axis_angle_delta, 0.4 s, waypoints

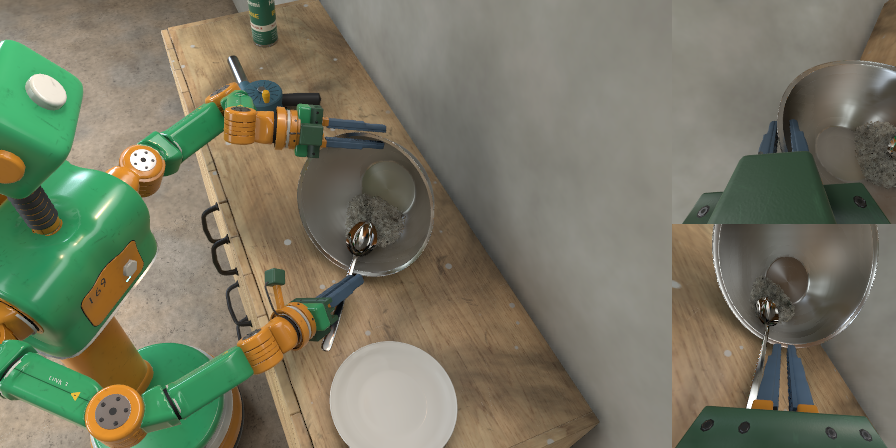R 475 189 53, 26 90 -35, 80 0 60, 8. L 440 371 224, 87 46 -17, 13 -55 -83, 16. Camera 650 -280 878, -24 55 -80, 92 40 0

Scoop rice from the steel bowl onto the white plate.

right position: -0.5 -0.3 0.0; rotation: -0.01 0.99 -0.15 8.5; gripper: 3.0
left position: 0.0 0.0 0.1; rotation: -0.52 -0.86 0.02 0.3; gripper: 0.0
